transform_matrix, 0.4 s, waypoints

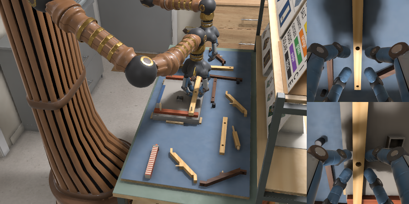R 604 7 77, 1 0 -100, -72 69 -1, 41, tips 0 -30 179, 30 2 179, 1 30 179, -29 -1 178. L 615 309 93, 0 0 -100, -73 68 -1, 45, tips 0 32 179, 33 0 179, 0 -33 179, -33 0 179. Base. Camera 759 -1334 1052, -21 76 -61, 97 22 -5
right matrix: -0.689 -0.724 0.010 0.604 -0.724 0.689 0.003 0.007 -0.009 -0.005 -1.000 0.077; gripper: 0.041; thumb: 0.000 -0.030 0.179; index: 0.030 0.002 0.179; middle: 0.001 0.030 0.179; ring: -0.029 -0.001 0.178
left matrix: -0.680 -0.733 0.005 0.615 -0.733 0.680 -0.003 0.309 -0.001 -0.005 -1.000 0.093; gripper: 0.045; thumb: 0.000 0.032 0.179; index: 0.033 0.000 0.179; middle: 0.000 -0.033 0.179; ring: -0.033 0.000 0.179
base: 0.000 0.000 0.000

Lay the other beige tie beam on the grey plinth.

right gripper: 0.045; thumb: 0.000 -0.033 0.179; index: 0.033 0.001 0.179; middle: 0.000 0.032 0.179; ring: -0.032 -0.001 0.178
left matrix: -0.680 -0.733 0.005 0.615 -0.733 0.680 -0.002 0.309 -0.002 -0.005 -1.000 0.088; thumb: 0.000 0.033 0.179
base: 0.001 0.000 0.000
